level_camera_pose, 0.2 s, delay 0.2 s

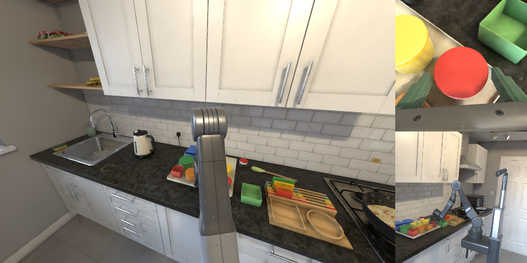R 162 611 624, 63 71 31, 43 0 -90, 87. Base. Camera 691, 0 40 91, 100 0 0
R541653406563571531543500410087 B500500500

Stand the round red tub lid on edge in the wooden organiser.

R541653406563571531543500410070
